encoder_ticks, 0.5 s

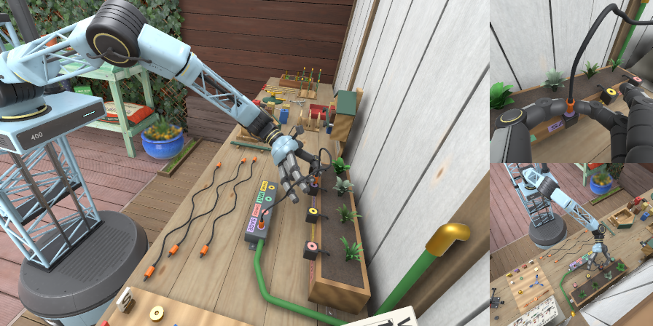R joints 0 66 31 73 57 -58 32, 1072 126 140, 82 -42 -38, -45 -89 1, 8, tips 0 -19 158, 30 94 176, 0 13 160, -30 94 176. Torso joints 542. Camera 1020 -504 586, -23 79 -56, 95 31 5
2049,2794,2401,2875,2702,1391,2409,8,0,-19,158,30,94,176,0,13,160,-30,94,176,542

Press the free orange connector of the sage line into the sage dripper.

2048,2799,2400,2873,2699,1391,2412,0,0,3,142,30,93,176,0,-20,134,-30,95,176,542
